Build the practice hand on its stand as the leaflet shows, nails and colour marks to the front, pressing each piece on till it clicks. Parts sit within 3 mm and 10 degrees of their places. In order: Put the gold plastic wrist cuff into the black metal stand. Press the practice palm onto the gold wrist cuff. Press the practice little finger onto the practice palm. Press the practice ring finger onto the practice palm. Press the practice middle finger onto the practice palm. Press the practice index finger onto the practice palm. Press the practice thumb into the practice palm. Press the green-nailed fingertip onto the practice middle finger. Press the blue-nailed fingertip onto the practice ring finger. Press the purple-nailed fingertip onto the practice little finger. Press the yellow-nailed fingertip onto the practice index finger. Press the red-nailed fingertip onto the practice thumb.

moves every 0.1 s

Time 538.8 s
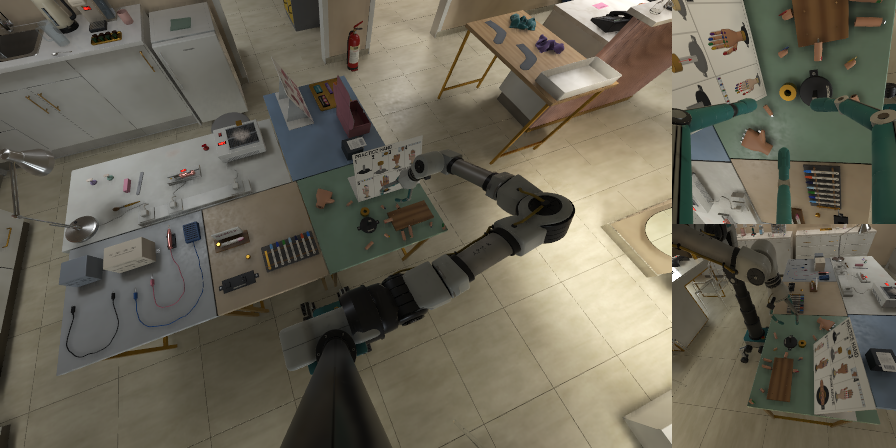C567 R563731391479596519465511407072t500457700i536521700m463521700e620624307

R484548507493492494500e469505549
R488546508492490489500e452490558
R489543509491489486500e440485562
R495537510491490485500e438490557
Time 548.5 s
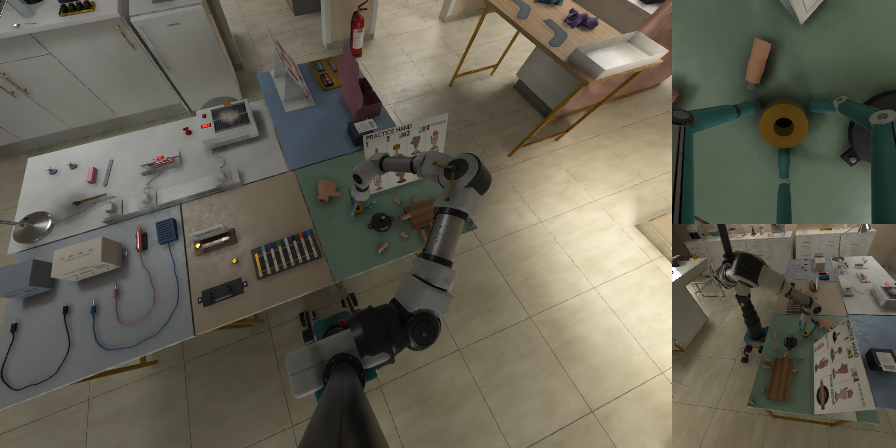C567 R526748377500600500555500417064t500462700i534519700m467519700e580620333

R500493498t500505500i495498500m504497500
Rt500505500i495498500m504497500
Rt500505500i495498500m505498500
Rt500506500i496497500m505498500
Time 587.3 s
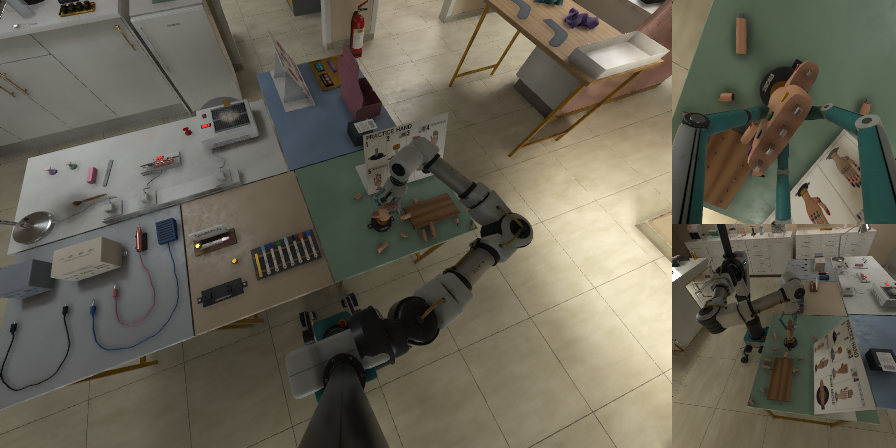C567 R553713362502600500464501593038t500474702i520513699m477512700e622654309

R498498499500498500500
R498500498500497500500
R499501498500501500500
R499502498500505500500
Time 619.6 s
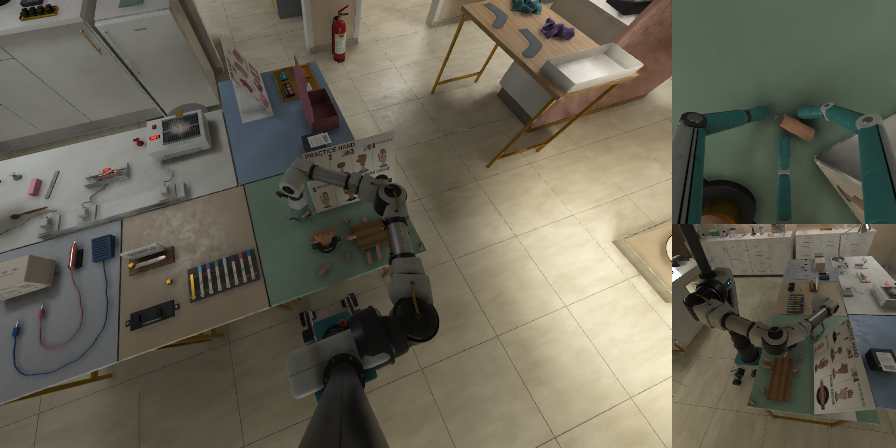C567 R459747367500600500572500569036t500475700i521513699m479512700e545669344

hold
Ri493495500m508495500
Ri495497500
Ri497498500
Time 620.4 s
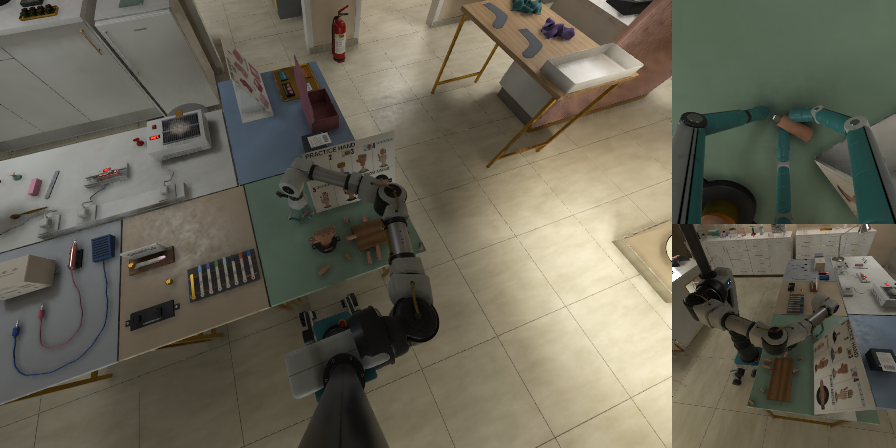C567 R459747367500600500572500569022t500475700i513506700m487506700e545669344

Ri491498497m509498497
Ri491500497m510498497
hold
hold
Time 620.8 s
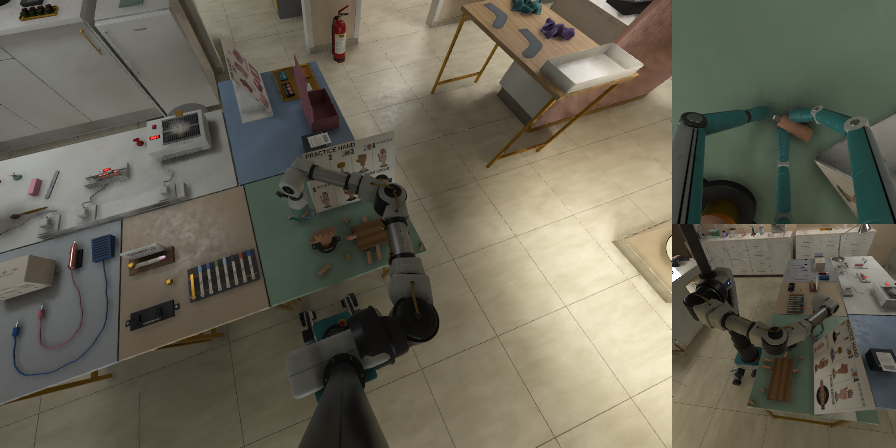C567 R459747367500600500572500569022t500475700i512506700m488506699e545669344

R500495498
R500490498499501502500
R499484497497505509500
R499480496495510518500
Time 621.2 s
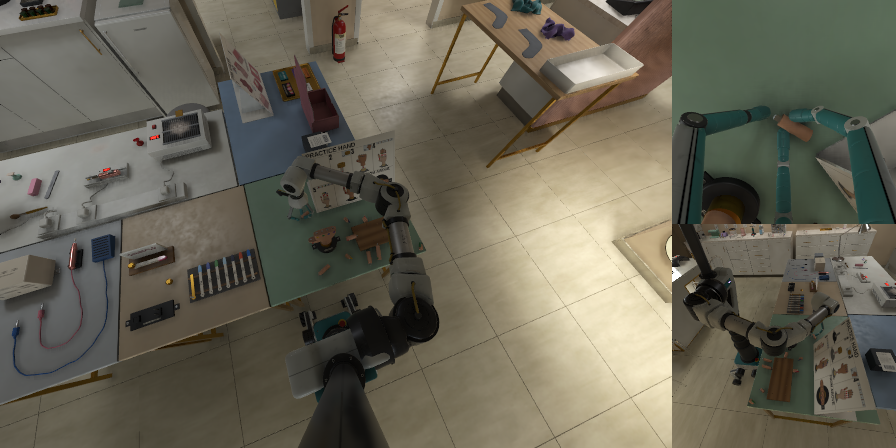C567 R458744366495600499574505567022t500475700i512507700m488506699e547669345

R498481493492515528500e557516493
R497483490488519535500
R495487488484521539500
R493491487480522541500
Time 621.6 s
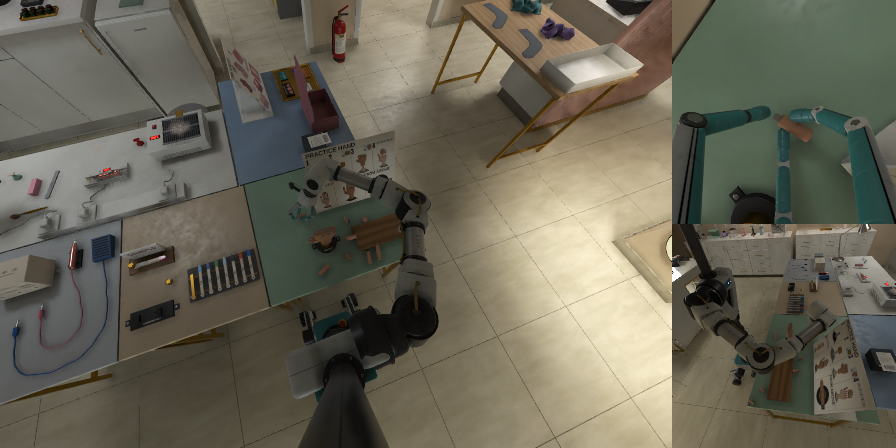C567 R454739363458590491577541548022t500475700i512507700m488506699e566676341

R491495487478521542500
R490499486476519541500
R490505487477516537500
R491510490479513532500
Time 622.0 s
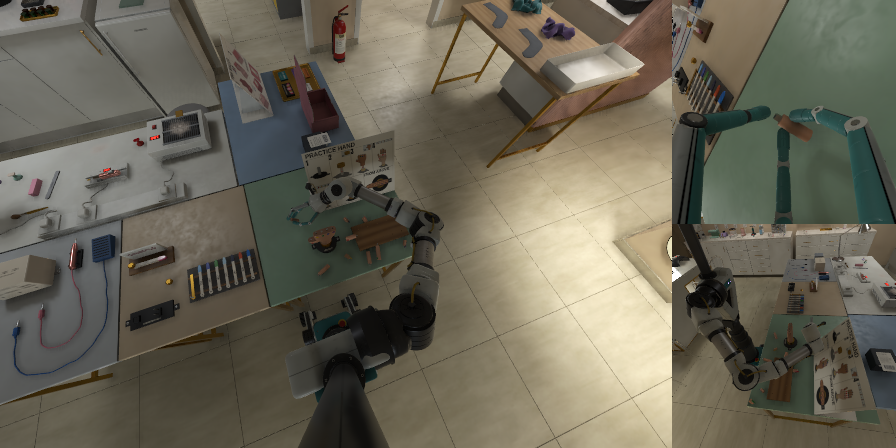C567 R448737358422560483558580519022t500475700i512507700m488506699e582694330

R493513493485509523500
R496513496491506514500
hold
hold
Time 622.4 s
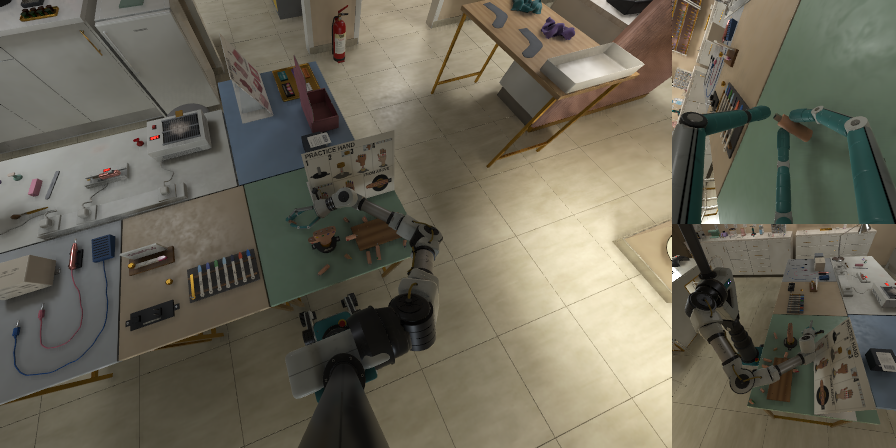C567 R447739357413545483545589506022t500475700i512507700m488506699e585705321

hold
R499500498
hold
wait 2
R500502498502499501500
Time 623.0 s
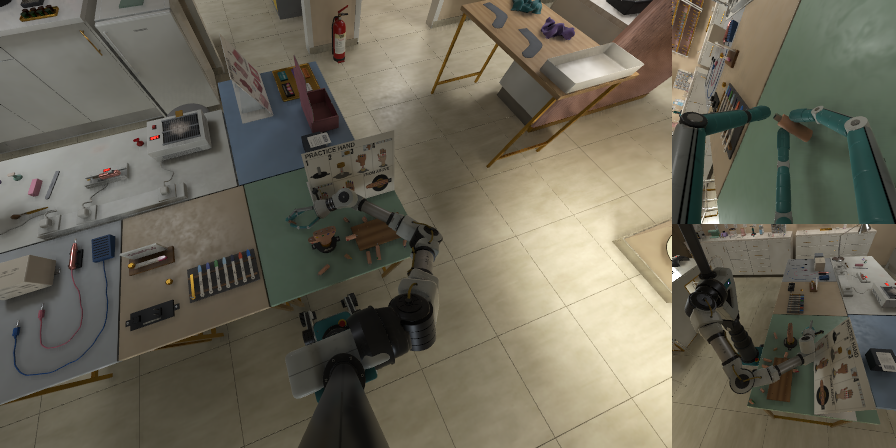C567 R446740357412545483545589506022t500475700i512507700m488506699e585706321

R500504498504499501500
R501505498505499501500
R503503499
R505502500503499500500
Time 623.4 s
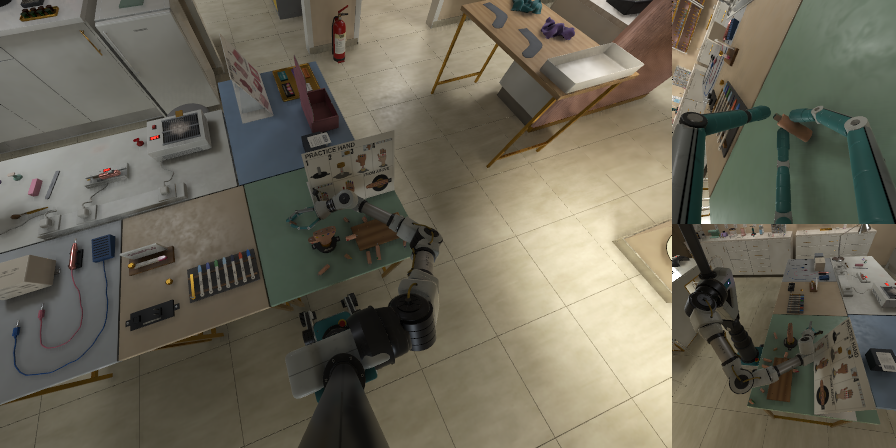C567 R447741357412545484543589510022t500475700i513506700m488505699e586707320

R507502500
R508502501
R508502500
R507501500
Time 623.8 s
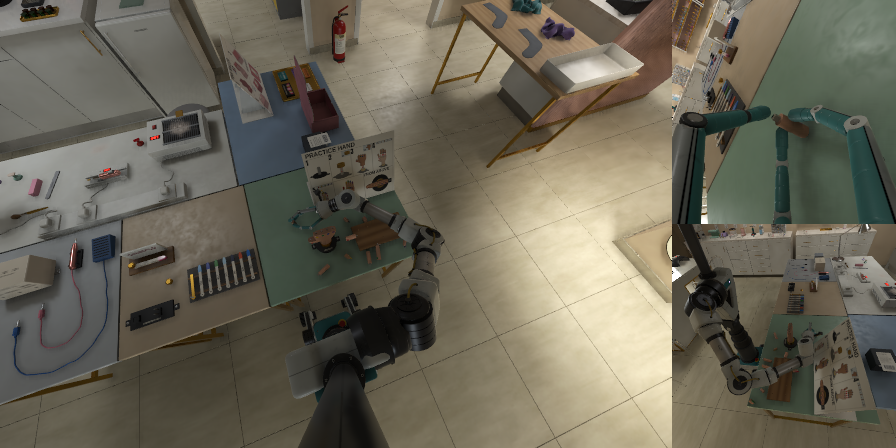C567 R449742358412545484543589512021t500475700i513505700m488504699e587707319

R506501500
R504501500
hold
hold
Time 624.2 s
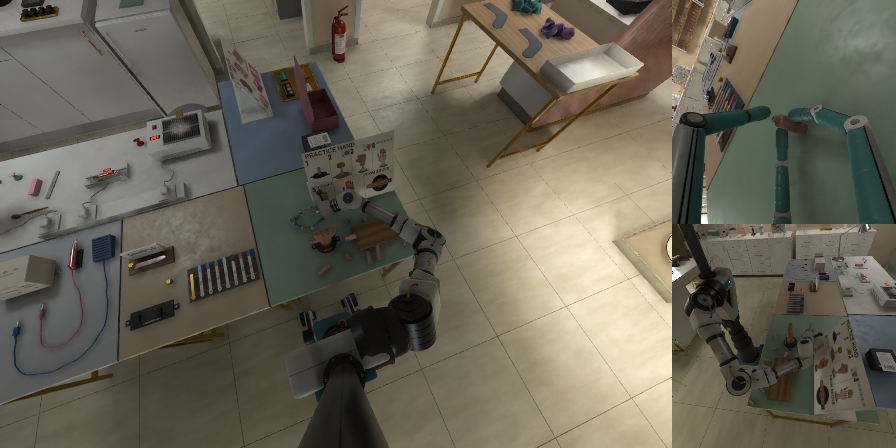C567 R451742358412545484543589511021t500475700i513505700m488504699e588707319

hold
R500499499i499501500m500502500
Rm500501500
Ri500501500
R499498499t500498500i501501500m500501500
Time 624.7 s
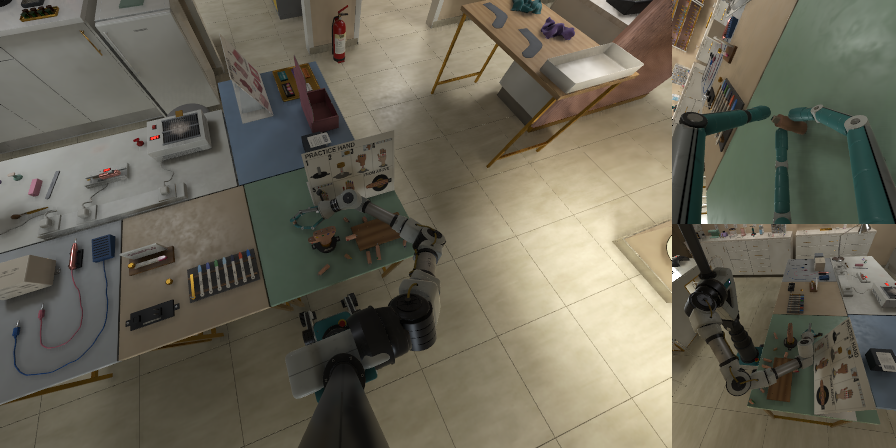C567 R451742358412545484544589511023t500475700i514505700m487504699e588707318

Rt500497500i502501500m499501500
Rt500497500i502502500m498501500
Rt500495500i506504500m494504500
Rt500494500i510507500m489508500
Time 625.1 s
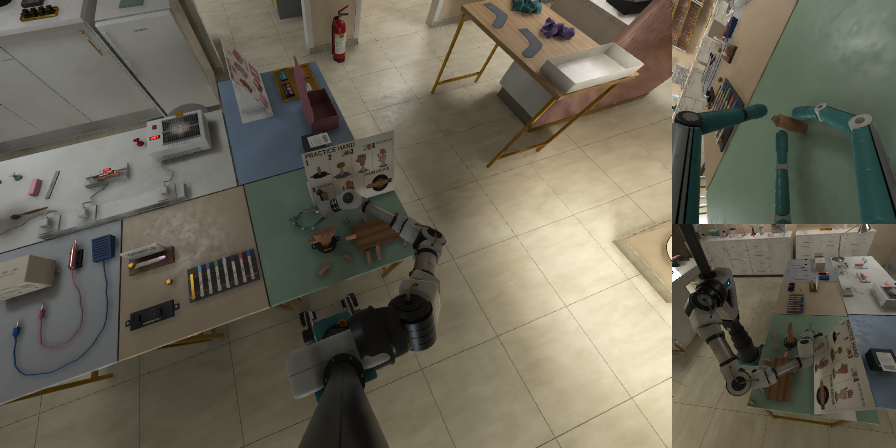C567 R451742358412545484544589511034t500470700i518509700m482507699e588707319

Rt500497500i508506500m491508500
Rt500501500
Rt500504500
hold
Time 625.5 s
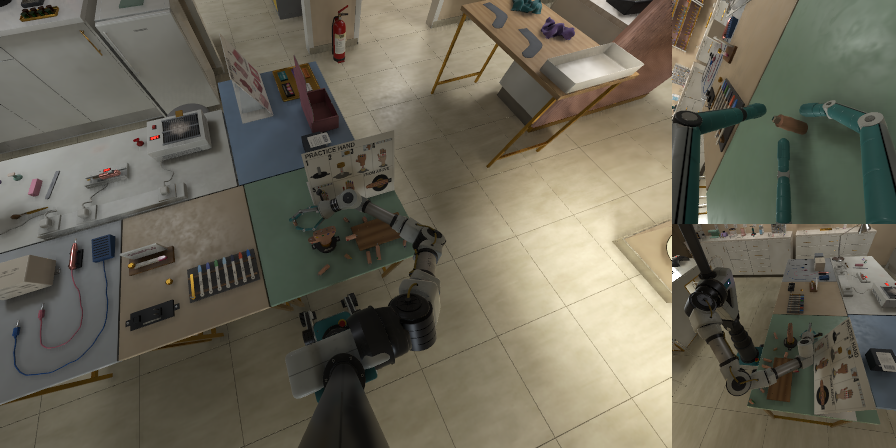C567 R451742358412545484544589511045t500470700i525513700m475514699e588707319

Ri500501499
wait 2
R500493499t500506500i496498500m504498500
R499486499
R499475499503499496500m504498500
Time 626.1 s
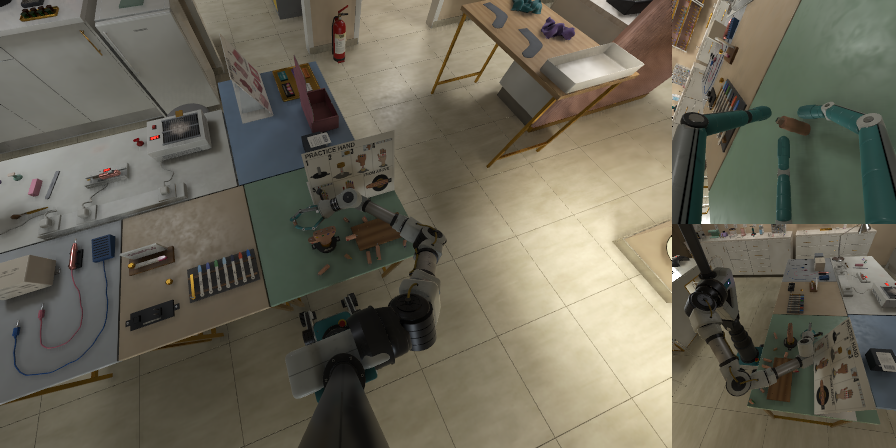C567 R451740358412545484544589511035t500477700i521512699m479512699e588706319

R498468498506497491500t500503499i497498499m504498499
R496465498512493481500t500509497i490494497m510495497
R495468497517490472500t500499500i499499500m501500500
R493472498521487466500t500497501
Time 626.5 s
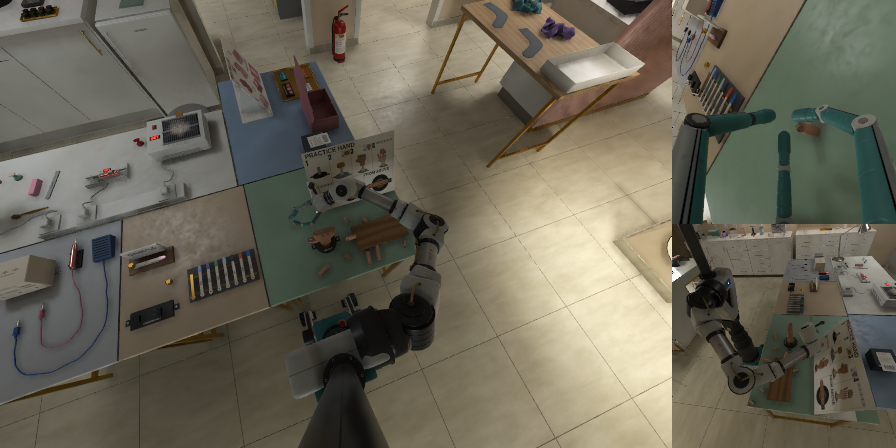C567 R450731357424564485559576527026t500480699i516509698m484510698e586694327

R493477498522485462500i505503502
R492485498521483460500m498501501
R491493498519481459500
R490502497517480459500
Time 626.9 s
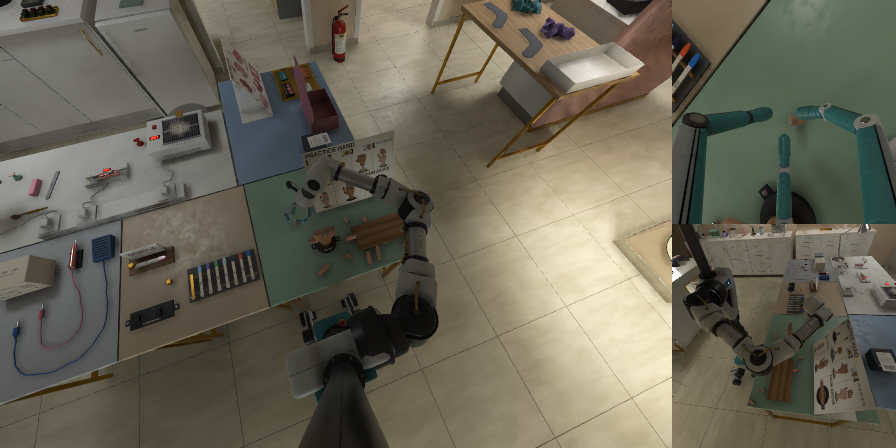C567 R450729357460591491576538553032t500478699i520511699m481511700e568675341

R490507497514480461500
R492508497511483467500
R494506497508487474500
R497503498
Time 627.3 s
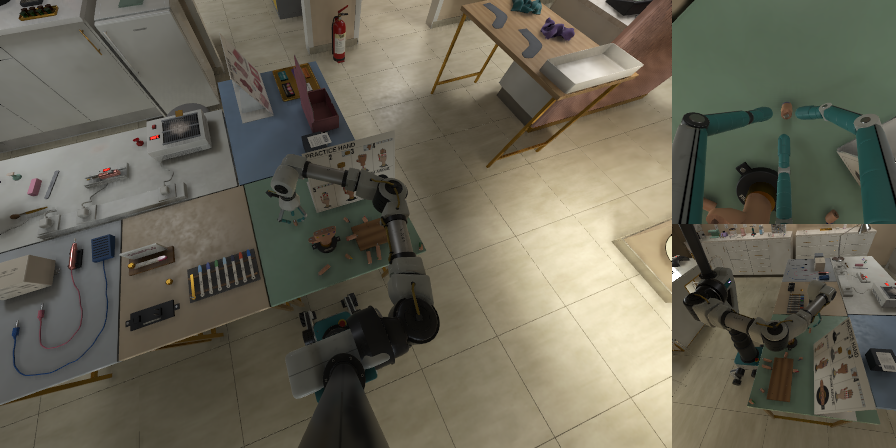C567 R451732357496600499572504569032t500478699i520511699m480511700e544664345

hold
R500499499501499497500
hold
hold
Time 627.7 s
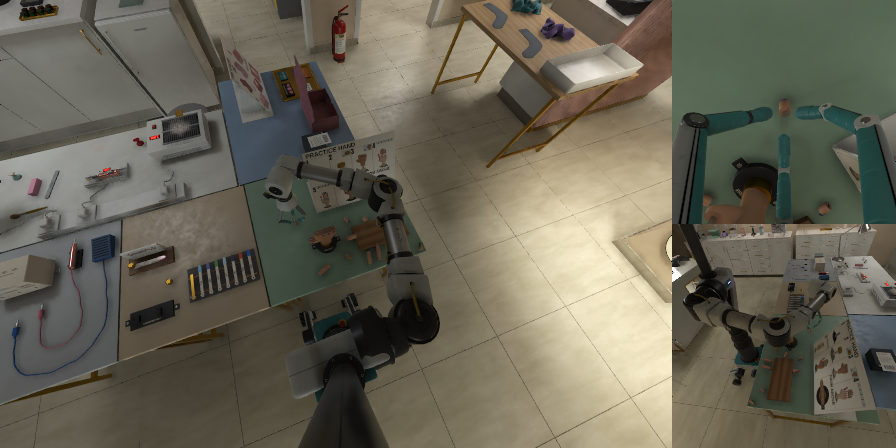C567 R451733357500600500571500571032t500478699i520511699m480511700e540662345

hold
R499504498
R498509499
R498517499500501500500
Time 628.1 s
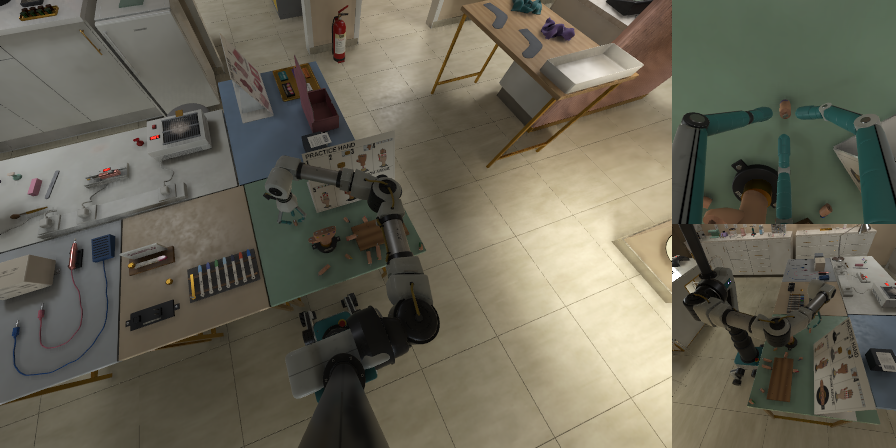C567 R451734357500600500571500571032t500478699i520511699m480511700e539663345

R498522499
R499523499
R499520499
R499514499
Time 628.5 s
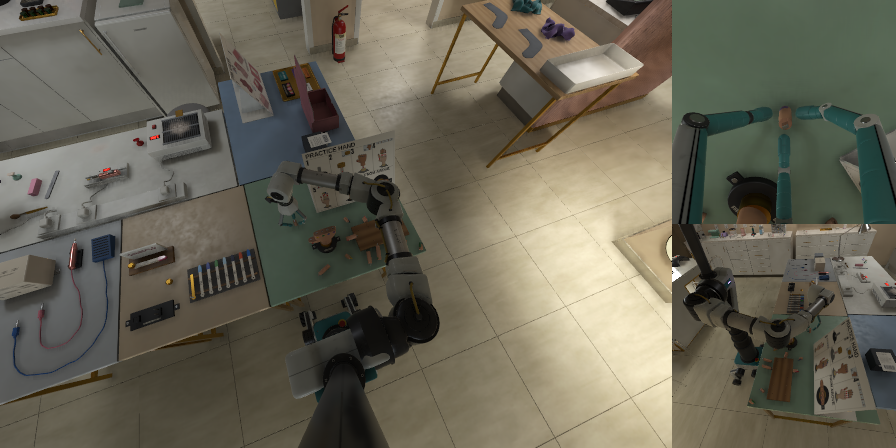C567 R451742357500600500571500570032t500478699i520511699m480511700e539666344

R499509499
hold
hold
hold
hold
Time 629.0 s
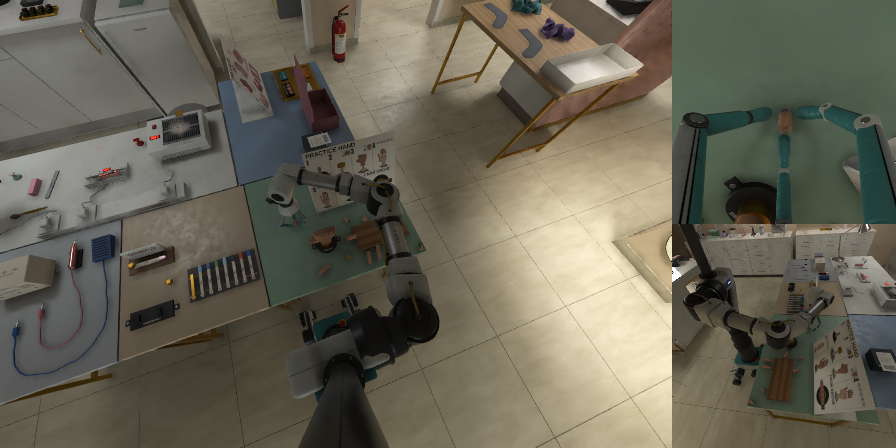C567 R451743357500600500571500570032t500478699i520511699m480511700e539668344

R500499499500498500500t500502500i498499500m503498500
R500499499500496500500t500504500i496498500m504497500
Rt500504500i496498500m505497500
Rt500504500i496498500m505497500
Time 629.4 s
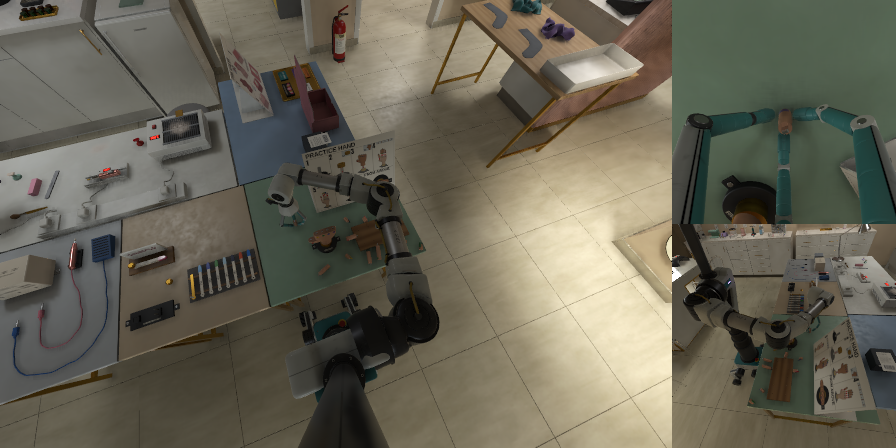C567 R451743357500600500569500572023t500482699i516509699m485508700e539668344

Rt500504500i496498500m505498500
Rt500504500i496498500m505497500
Rt500504500i496497500m505497500
Rt500504500i500499500m501499500
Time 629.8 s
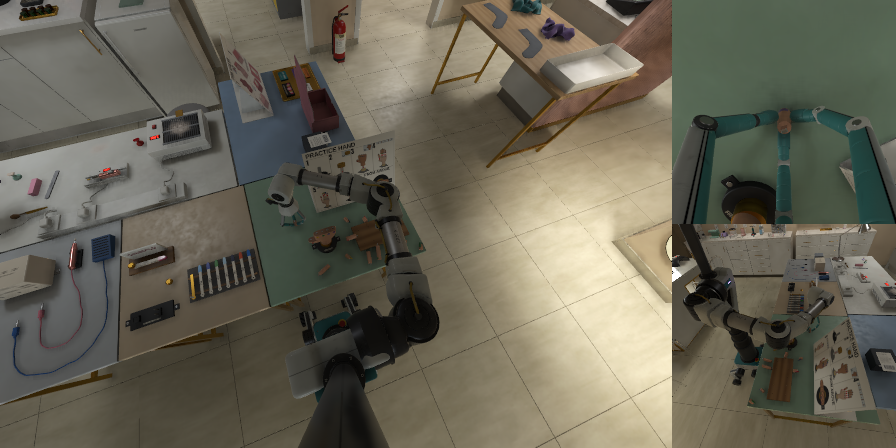C567 R451743357500600500569500572014t500486700i513507700m489506700e539668344

R500497499t500503499i496497498m505497498
R500494499t500509497i487493495m513493494
R501485498501496500500t500514494i480489491m520488490
R505473496501489500500t500515494i479488491m521488490
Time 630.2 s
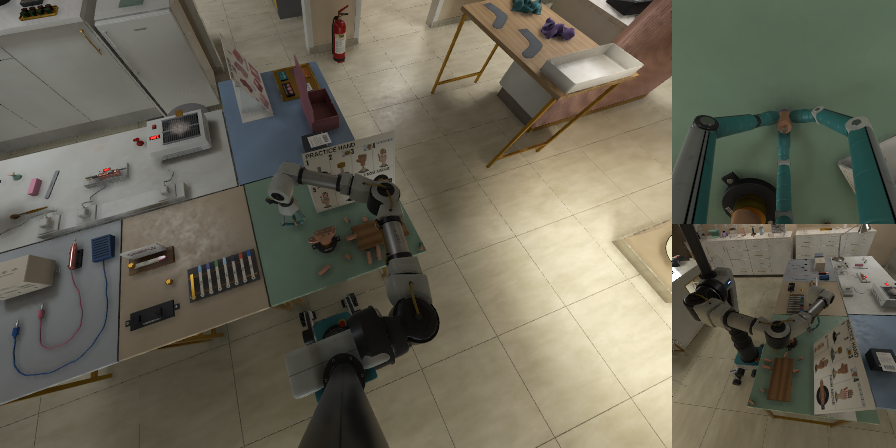C567 R451741357500600500568500574011t500488699i512507699m491505699e539667344

R512460493500477500500
R521448489500465500500
R530442485500455500500
R537440482500448500500i479489491
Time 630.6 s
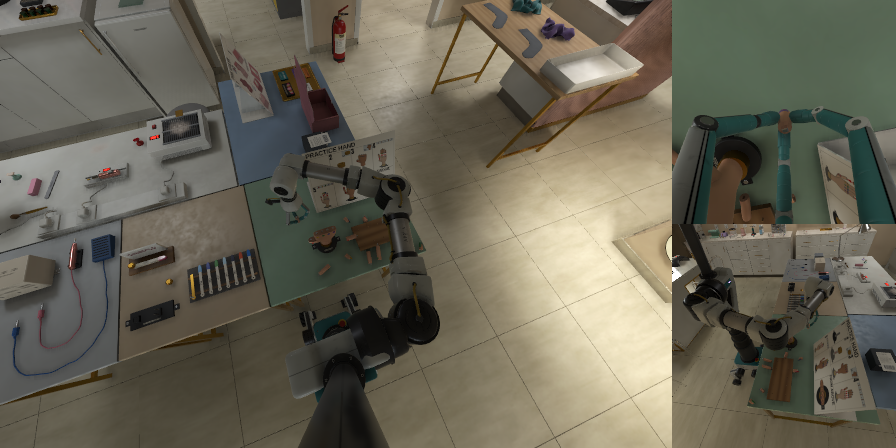C567 R458726354500600501535499594011t500488698i511507699m491506699e545660345

R542441479500445499500
R545444478499445499500
R548447476499444499500e544476495
R550449475499444499500e547477492
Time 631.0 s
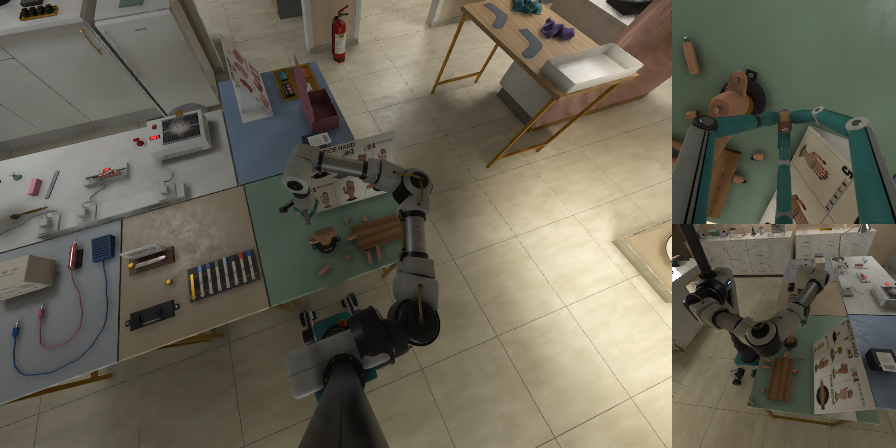C567 R472708347499600501474499597011t500488698i511507699m491506699e559651345

R553454474499445499500e548479490
R554460474500446499500e550477486
R550470475500452499500e548482485
R541481480500461499500e540488486
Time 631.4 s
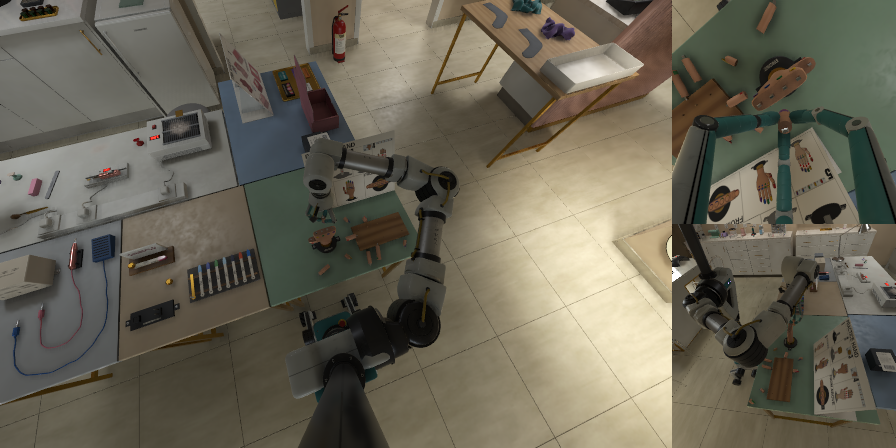C567 R489696340499600501426498567011t500488698i511507699m491506699e574644341

R528491485499474499500
R515497492
R505499496499494499500
hold
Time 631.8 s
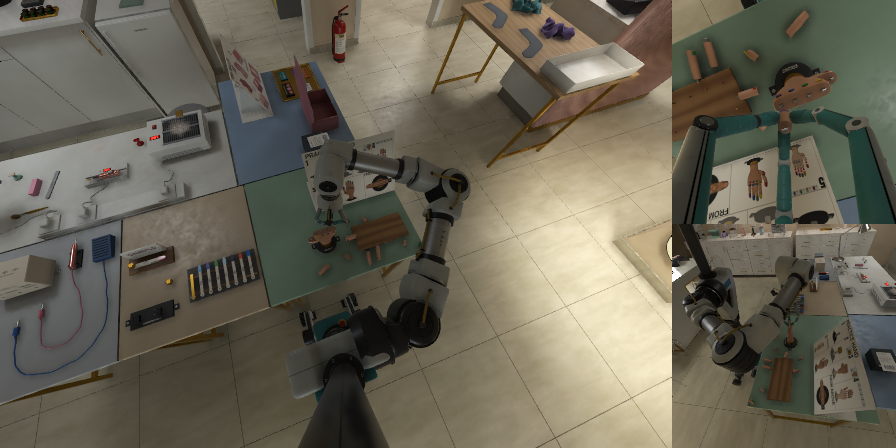C567 R494695337499600500415499553011t500488698i511507699m491506699e580643339

hold
R499499499500500499500
hold
hold
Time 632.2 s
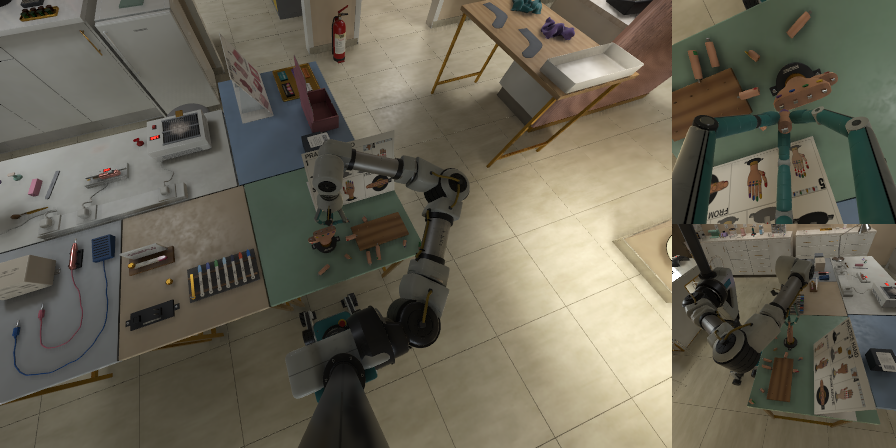C567 R494695337500600500415500553011t500488698i511507699m491506699e580643339

R501504499499499500500
R502510499498497501500
R503517499497496501500
R503519500497496501500
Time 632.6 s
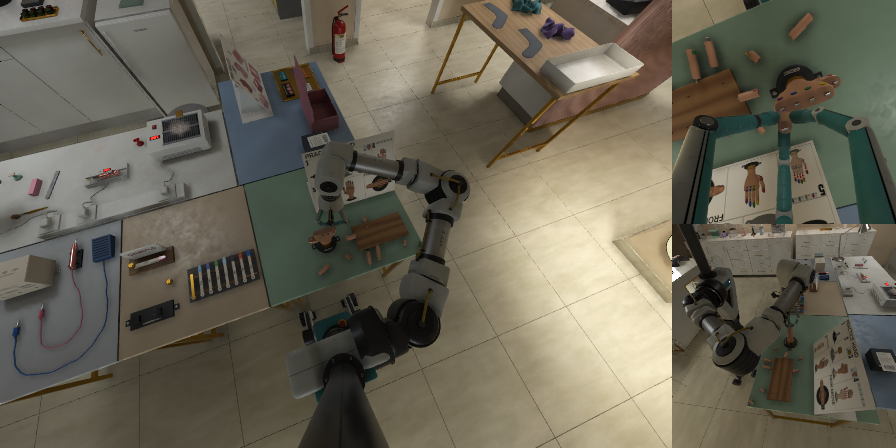C567 R495698337500600498414501550011t500488698i511507699m491506699e581645339

R502517500498497501500
R501513499
R500509499
R500506498
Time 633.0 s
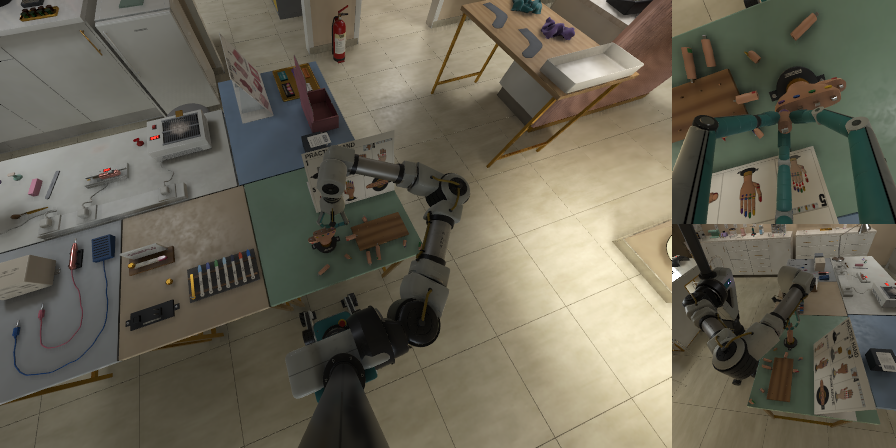C567 R496703338499600496413501548011t500488698i511507699m491506699e583648338

hold
hold
hold
hold
R499502499
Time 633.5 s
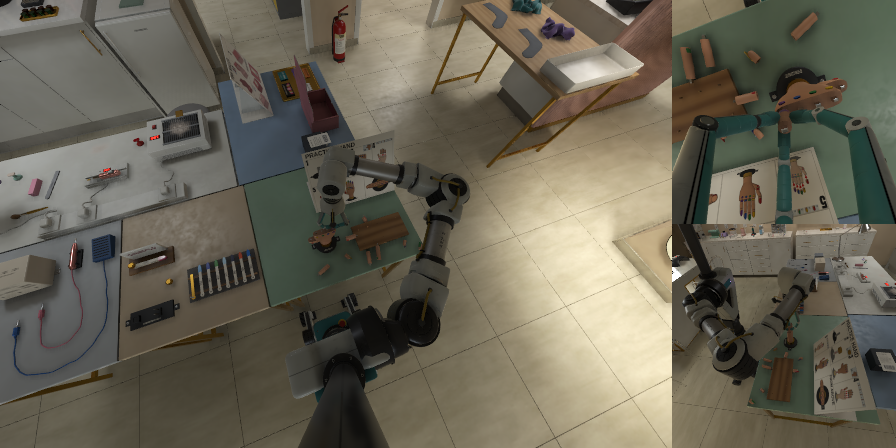C567 R496704337499600496412501548011t500488698i511507699m491506699e583648338

R499504499
R499507499
R499509499
R499509498
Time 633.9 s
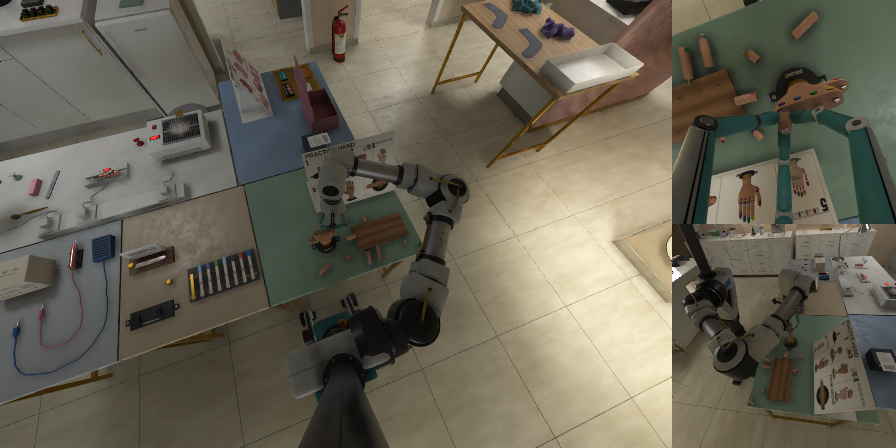C567 R496705338499600496412501548011t500488698i511507699m491505699e583649338

R499509498
R500509499
R500508499m520490492
Ri481488492m520488492
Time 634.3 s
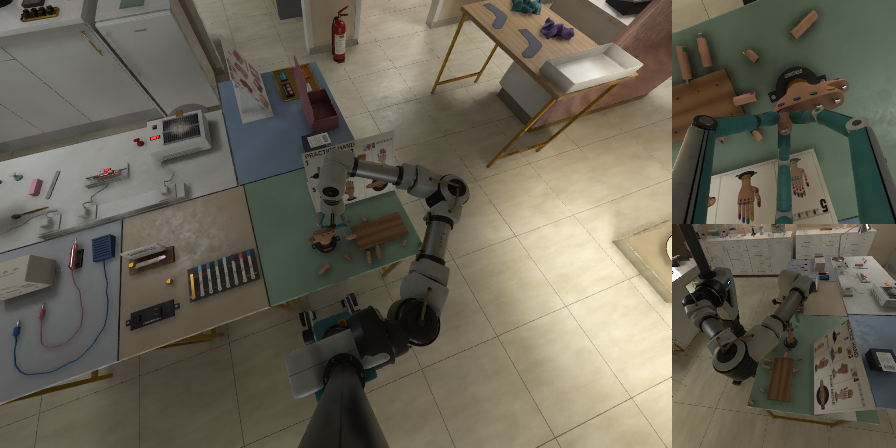C567 R495706338498600497412500548011t500489698i511507698m491505698e583650339

hold
hold
R500503499
R500500499
R500497499
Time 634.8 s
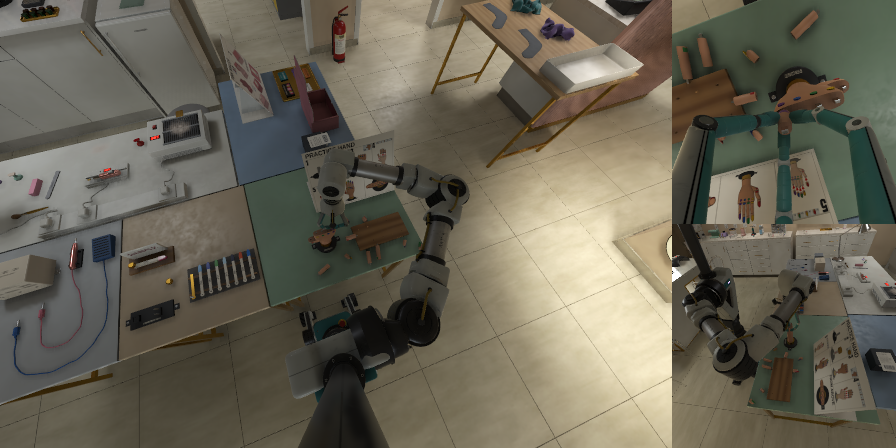C567 R496706338499600496412501548011t500488698i511507699m491505699e583650339

R500495498
R500495498
hold
hold
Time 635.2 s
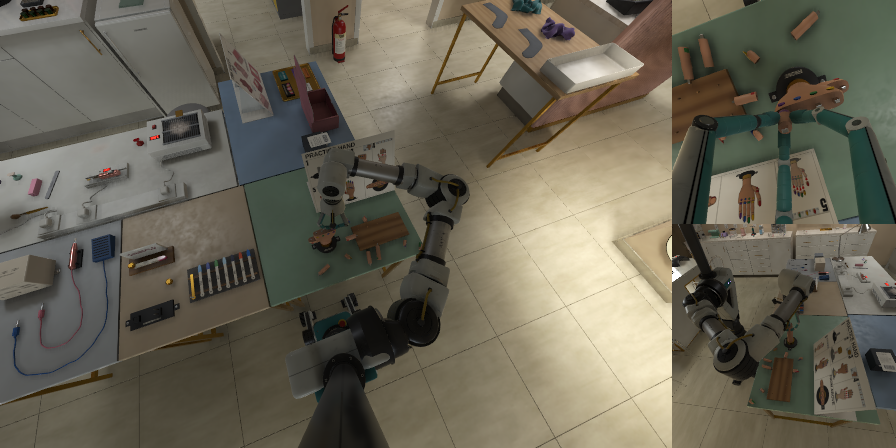C567 R496705337499600496412501548011t500489698i511507699m490506699e584649338

R500498498t500510496i485491493m516490493
R500500499t500504499i495497498m506497498
Rt500499500i501500500m499500500
R499500499t500499500i501500500m499500500
Rt500498500i501500500m498501500
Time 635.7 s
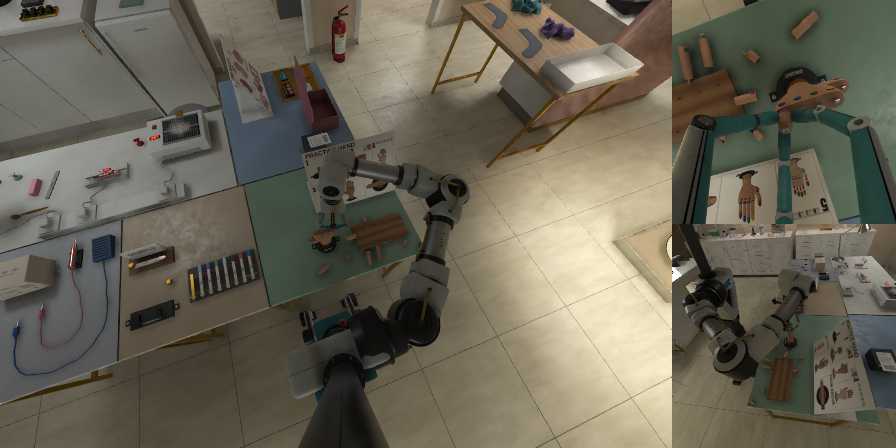C567 R496705338499600496412501548015t500487698i513508699m489507700e584649338

Rt500498500i501501500m498501500
Rt500495500i504502500m495503500
Rt500495501m495503500
Rm496502500
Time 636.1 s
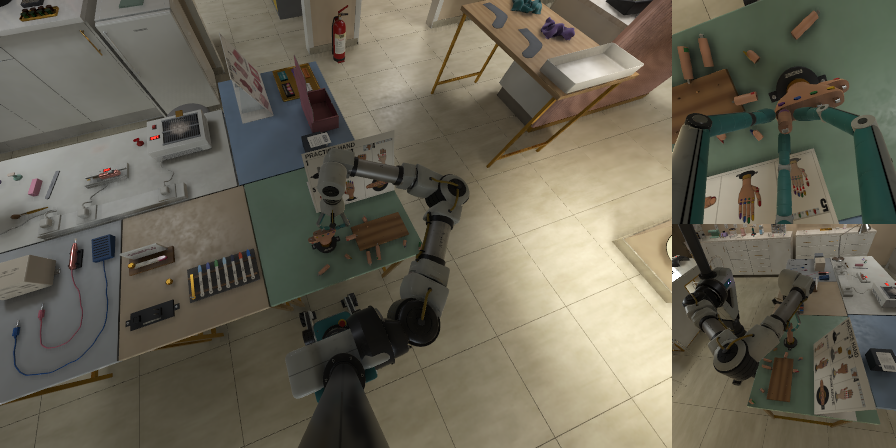C567 R496706338499600496413501548026t500481699i517510699m484510700e583650338

R499497498t500498501
R500494498
R500487498
R500480499
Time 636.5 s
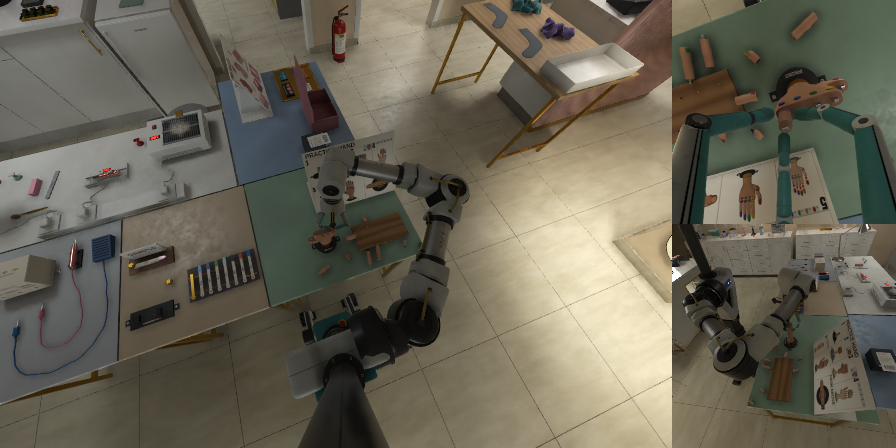C567 R496703337499600496413501548027t500480700i517510699m483510700e583649338

R499477499
R499480498
R499485498e501492499
hold
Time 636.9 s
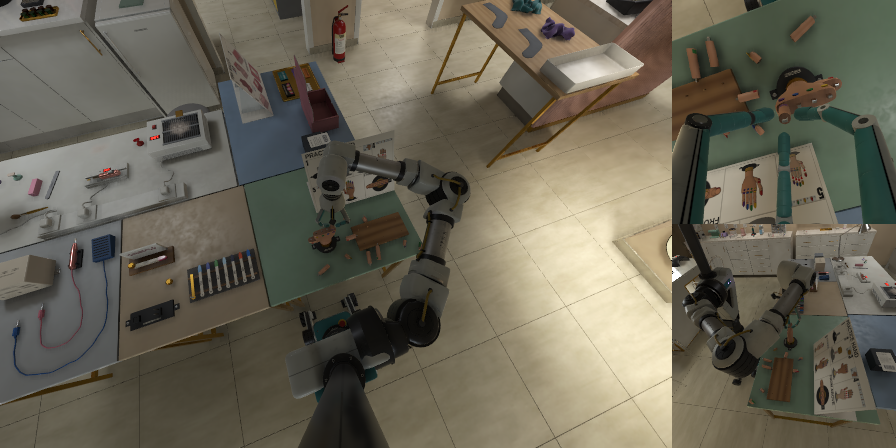C567 R496698337499600496412501548027t500480700i517510699m483510700e582646338

hold
hold
hold
R499498499
R499494498e501502499
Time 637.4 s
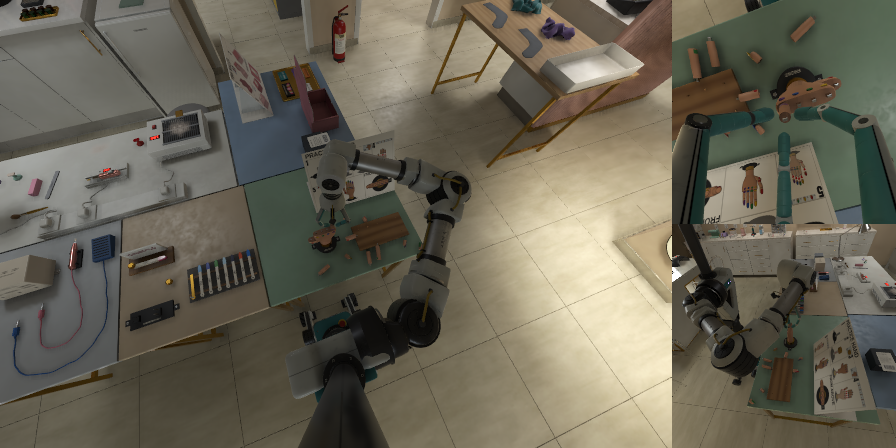C567 R496697337499600496413501548027t500480700i517510699m483510700e582645338

R499488498e500500498
R499481498e500496497
R499475498e500489496
R500471498e499484495
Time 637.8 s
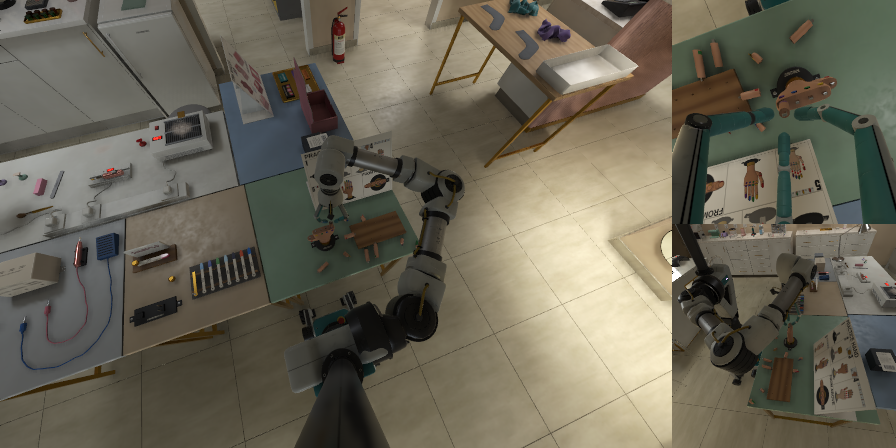C567 R494697342499600496413501548027t500480700i517510699m483510700e580649342

R500466499e499480495
R499463499e499477495
R499464498e500476495
R499466499e500475495
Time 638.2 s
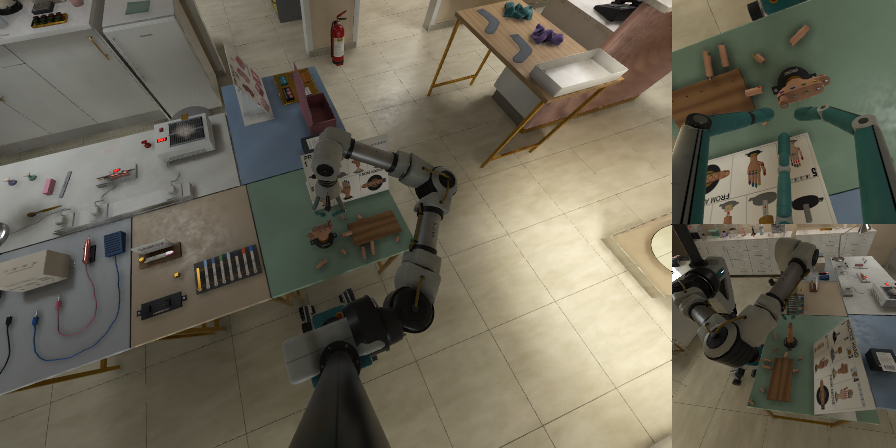C567 R492695348499600496412501548027t500480700i517510699m483510700e576652347

R499469499e501475495
R499469499e502475496
R499473499e502478496
R499473498e501477496
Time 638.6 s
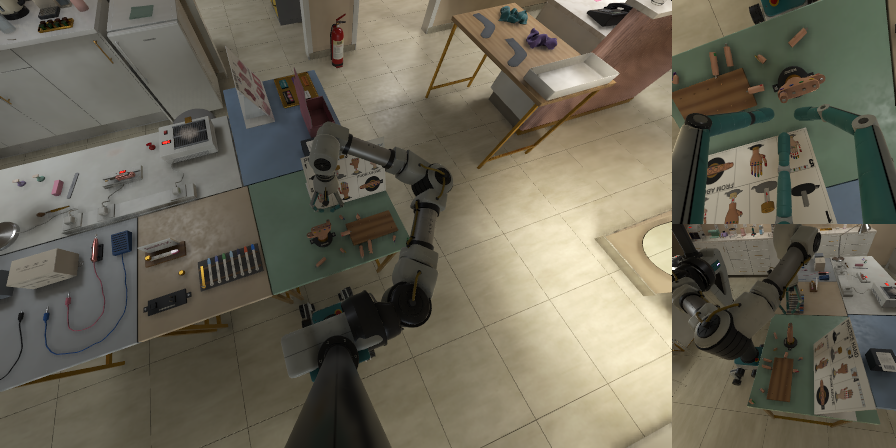C567 R490695352499600496413501548027t500480700i517510699m483510700e574652350

R499472499e501477497
R499470498e502475497
R499470498e502476497
R499470499e501475497
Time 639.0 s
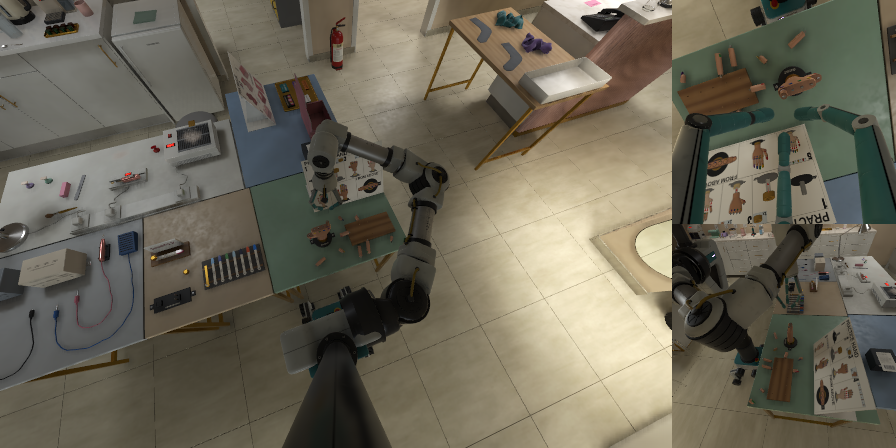C567 R489695355499600496412501548027t500480700i517510699m483510700e573654352

R499468499e501474498
R499469499e502475498
R500470498e502475498
R500470499e502475498
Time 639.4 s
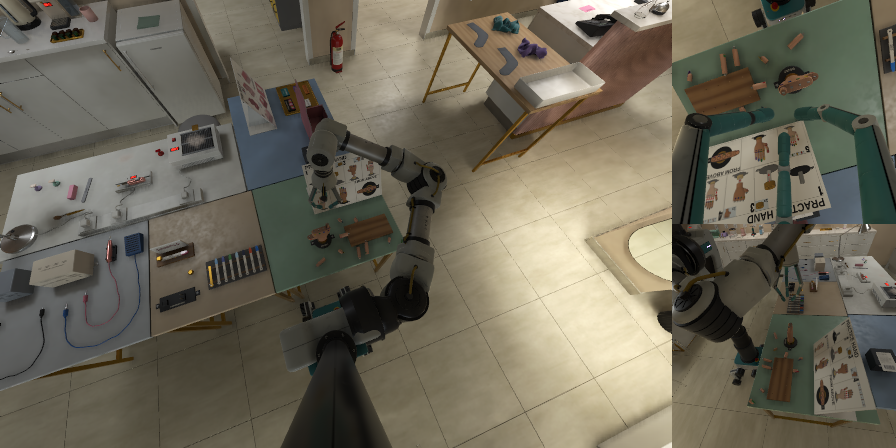C567 R489696356499600496412501548027t500480700i517510699m483510700e572656354

R499469499e501474498
R499468499e501474499
R499470498e501476499
R499473498e502477498
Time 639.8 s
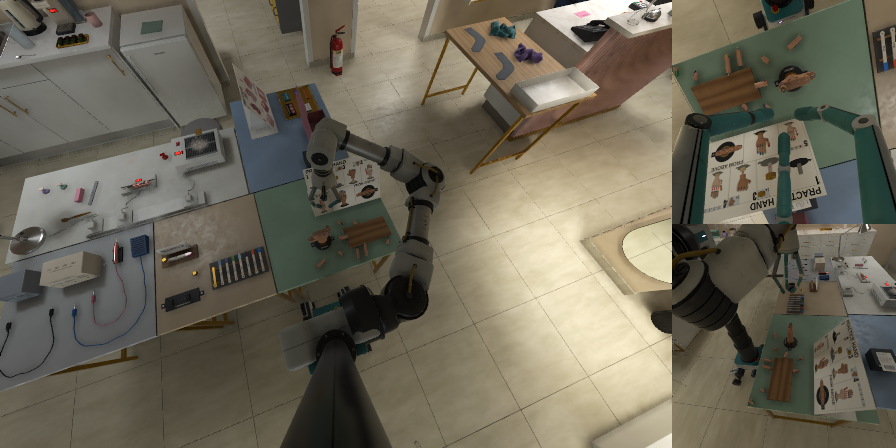C567 R488696357499600496412501548027t500480700i517510699m483510700e571657354

R499479498e502481498
R499485499e501488499
Re502496499
hold
